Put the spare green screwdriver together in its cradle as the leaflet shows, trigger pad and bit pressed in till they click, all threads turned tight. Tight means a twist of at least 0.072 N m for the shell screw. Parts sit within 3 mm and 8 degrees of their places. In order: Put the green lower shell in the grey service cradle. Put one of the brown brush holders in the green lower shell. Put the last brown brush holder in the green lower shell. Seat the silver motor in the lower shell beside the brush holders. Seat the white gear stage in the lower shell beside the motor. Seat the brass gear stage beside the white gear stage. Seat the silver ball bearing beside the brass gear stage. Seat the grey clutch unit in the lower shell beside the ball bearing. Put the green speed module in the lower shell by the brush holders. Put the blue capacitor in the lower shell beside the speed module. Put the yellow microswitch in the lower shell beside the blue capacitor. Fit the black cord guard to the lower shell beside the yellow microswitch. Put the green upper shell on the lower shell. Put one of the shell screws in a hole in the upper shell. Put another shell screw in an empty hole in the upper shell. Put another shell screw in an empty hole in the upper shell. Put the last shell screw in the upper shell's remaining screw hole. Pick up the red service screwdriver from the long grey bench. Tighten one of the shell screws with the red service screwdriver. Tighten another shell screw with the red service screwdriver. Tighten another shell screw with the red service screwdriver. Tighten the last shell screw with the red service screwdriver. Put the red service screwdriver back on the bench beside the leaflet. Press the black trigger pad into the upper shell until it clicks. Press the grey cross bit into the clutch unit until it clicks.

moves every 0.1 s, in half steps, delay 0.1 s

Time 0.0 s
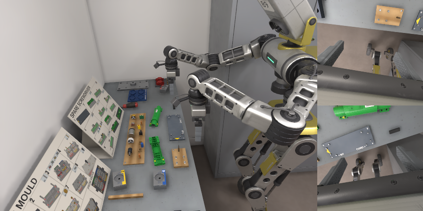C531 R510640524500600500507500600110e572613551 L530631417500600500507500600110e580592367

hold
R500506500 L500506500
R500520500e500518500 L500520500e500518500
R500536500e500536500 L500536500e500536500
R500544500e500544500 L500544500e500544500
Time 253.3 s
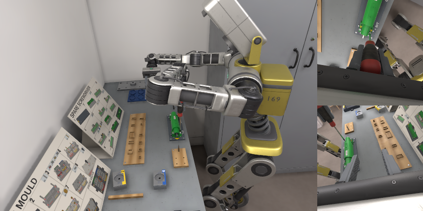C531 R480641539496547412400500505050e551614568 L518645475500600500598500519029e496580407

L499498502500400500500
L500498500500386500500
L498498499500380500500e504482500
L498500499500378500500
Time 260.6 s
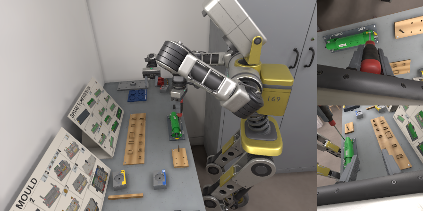C531 R480641539496547412400500505050e551614567 L518645474500600500470500405029e509553413

L500508500500444500500
L500516500500486500500
L500512500500536500500
L500504500500574500500
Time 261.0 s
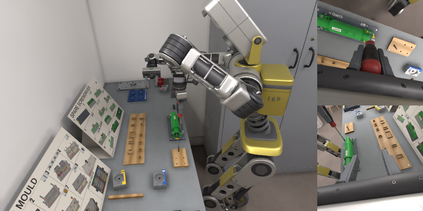C531 R480641539496547412400500505050e551614568 L518646475500600500513500401029e511550416

L500504500500602500500
L498504499500616500500
L498504499501622498500e478532486
L498504499501624498500
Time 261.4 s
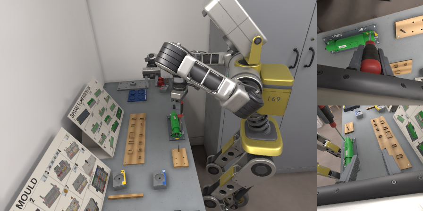C531 R480641539496547412400500505050e551614568 L518646475500600500448500414029e507556413

L498504499500624500500
L500504500500624500500
L498504499500624500500
L498504499500624500500e488526493
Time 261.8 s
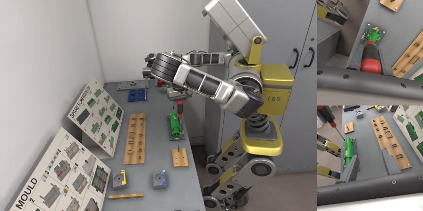C531 R480641539496547412400500505050e551614567 L518646475500600500401500487029e503562410

L498504499500624500500
L499504502500624500500
L499504502500624500500e490526498
L500504500500624500500
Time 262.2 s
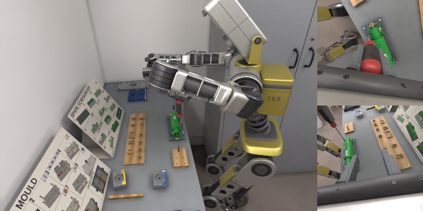C531 R480641539496547412400500505050e551614567 L518646475500600500428500569029e500568409

L500504500500624500500
L500504500500624500500e492522494
L500504500501624498500
L500504500501624498500e493520495
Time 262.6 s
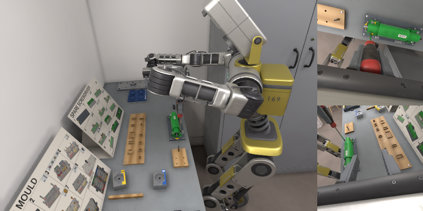C531 R480641539496547412400500505050e551614568 L518646475500600500509500600029e498572408

L500504500500622500500
L500504500500620500500
L500504500501612498500e495518496
L500504500501596498500
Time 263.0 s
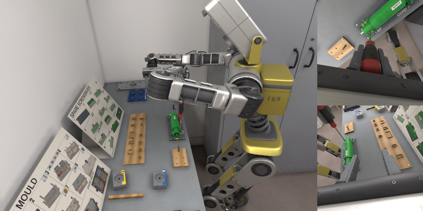C531 R480641539496547412400500505050e551614568 L518647475500600500583500556029e497576408

L500504500500558500500
hold
hold
hold
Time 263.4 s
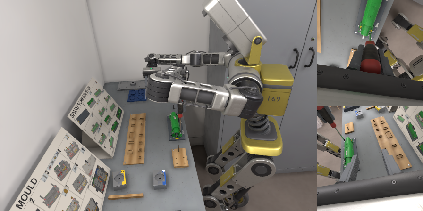C531 R480641539496547412400500505050e551614568 L518647475500600499599500515029e497578408

L501496498
L501488498502496501500
L500488500500464500500
L498494499500428500500e504484500
L497500501500400500500
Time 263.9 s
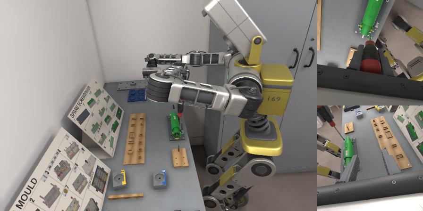C531 R480641539496547412400500505050e551614568 L518645475500600500597500525029e497577407

L499500502500386500500
L500498500500380500500e505480502
L500498500500378500500
L500500500500378500500e508476501
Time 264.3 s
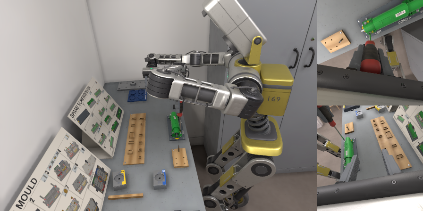C531 R480641539496547412400500505050e551614568 L518645475500600500550500587029e498573408

R500502500 L498500499500378500500
L498498499500378500500
L500500500500378500500e509474504
L500500500500380500500
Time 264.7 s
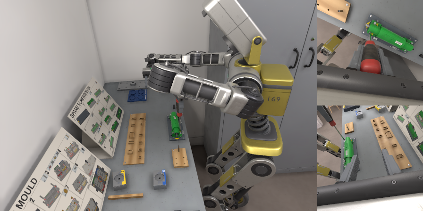C531 R480641539496547412400500505050e551614568 L517645475500600500463500593029e500569408

L500500500499380502500
L500500500500378500500e515472506
L500498500500378500500
L501498498500378500500
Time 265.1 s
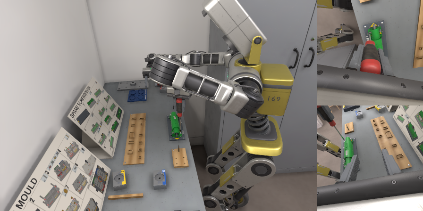C531 R480641539496547412400500505050e551614567 L517645475500600500404500529029e502563410

L501500498499378502500
L501500498499378502500e520466513
L500498500500380500500
L500498500500380500500
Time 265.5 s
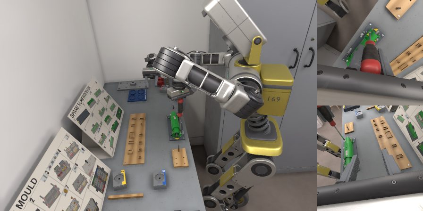C531 R480641539496547412400500505050e551614567 L518645474500600500418500443029e506557412

L500500500500380500500e529464519
L500500500500390500500
L500500500500408500500
L501508498500446500500
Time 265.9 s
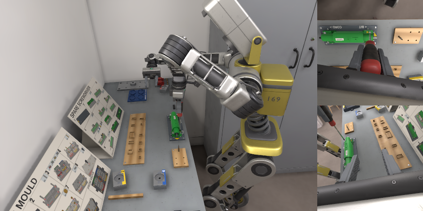C531 R480641539496547412400500505050e551614567 L518645475500600500489500401029e512549415

L501516498500486500500
L500514500500534500500
L500506500500574500500
L500504500500602500500
